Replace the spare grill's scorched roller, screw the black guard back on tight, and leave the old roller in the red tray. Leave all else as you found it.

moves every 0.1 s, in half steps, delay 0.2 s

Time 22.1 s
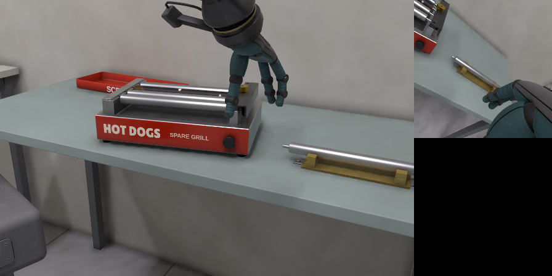C521 R516542401500600500572500569081t513490603i518589604m503590605e427468373

hold
B504499503
B513497511
B526494523
B539492534
R505502504 B550490543
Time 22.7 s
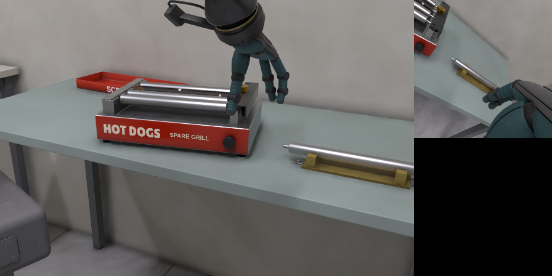C521 R518542405500600500571500570081t513490603i518589604m503590605e428468374

B558489550
B563488554
B565487556
B565487556
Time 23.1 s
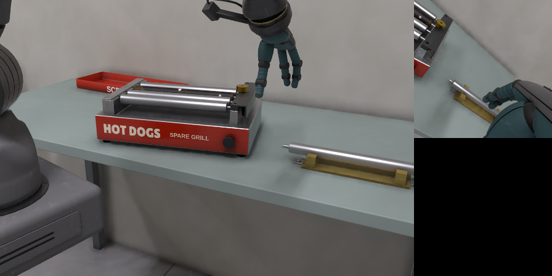C521 R530542432500600500561500579081t513490603i518589604m503590605e443468388

B561488553
B554490547
B544492538
B532493528
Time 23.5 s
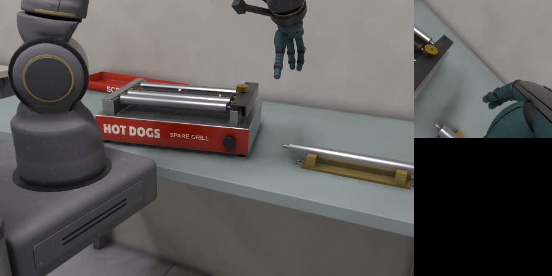C521 R539542467500600500548500588081t513490603i518589604m503590605e460468410

B519496517
hold
hold
hold
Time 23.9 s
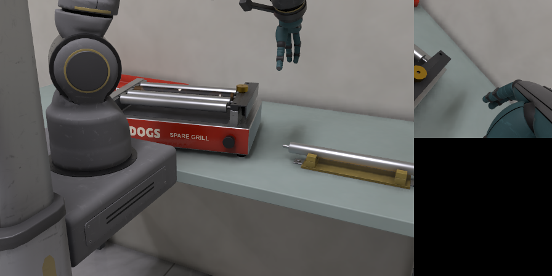C521 R541542484500600500542500591081t513490603i518589604m503590605e468468424

hold
hold
hold
hold
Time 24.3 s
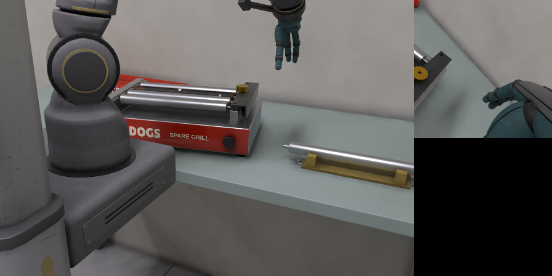C521 R541542483500600500542500591081t513490603i518589604m503590605e468468424

R506498511t500504501i500496501m500496500
R512496523500502500500t500510501i500490501m500490500
R524492545500506500500t500511501i500488501m500488500
R534490565500510500500t500513500i500488500m500488500
R538488584500514500500t500511500i500489500m500488500
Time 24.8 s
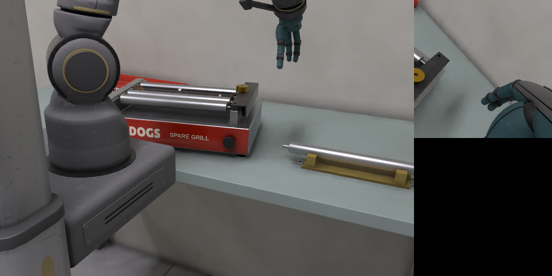C521 R542541485500600500543500590074t513496605i518582606m503583605e469469424

R534492597500516500500t500511500i500490500m500489500
R513502593500518500500t500511500m500495500
R490512580502520499500t500502500i500499500
R458526557502522499500t500504500i500497500m500498500
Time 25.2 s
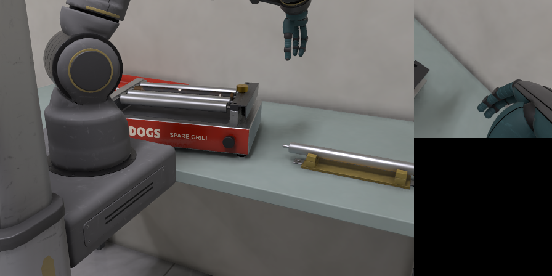C521 R548540500499600500550501587047t513509605i518569606m503569605e475472431

R432536536502520499500t501517497i500487498m500492499
R411546515500518500500t500501500i500499500m500498500
R402548499500516500500t500497500
R403548488500514500500
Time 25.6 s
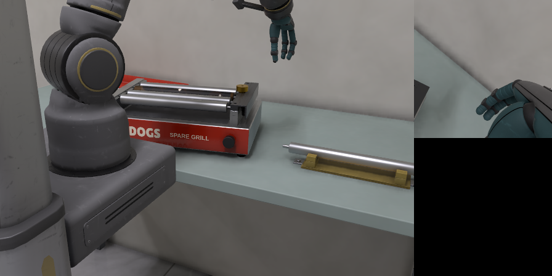C521 R540545510500600500560500580031t513520604i518561605m503565605e474473436

R414542482500512500500m500501500
R435532484500508500500
R456520488
R478510494
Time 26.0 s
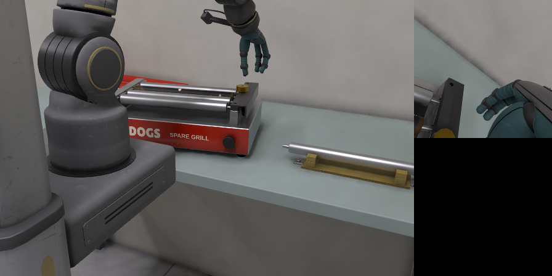C521 R524553508500600500567500575041t513513604i518566606m503567605e464469434

hold
hold
hold
R502512499500502500500
R502524499
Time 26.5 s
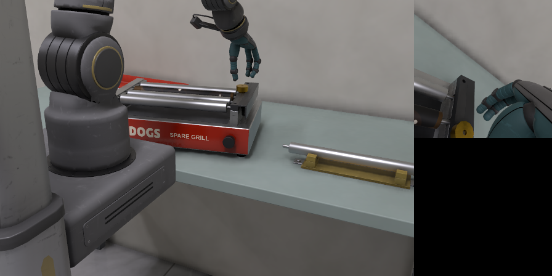C521 R520555506500600500567500574041t513513604i518566606m503567605e461468432

R500534500
R500534500
R500526500
R503516500t500503500i500497500m500497500
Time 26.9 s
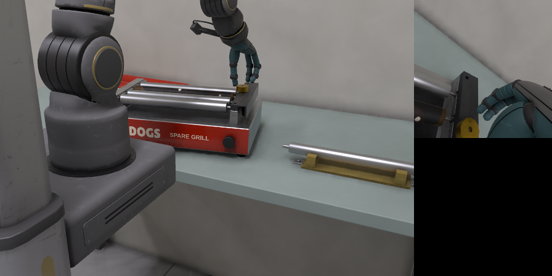C521 R520559506500600500568500573041t513513604i518566606m503567605e462469434

R501508502t500509500i500491500m500492500
R501506502t500512500i500487500m500488500
Rt500504500i500497500m500499500
Rt501517496i500489497m500494498
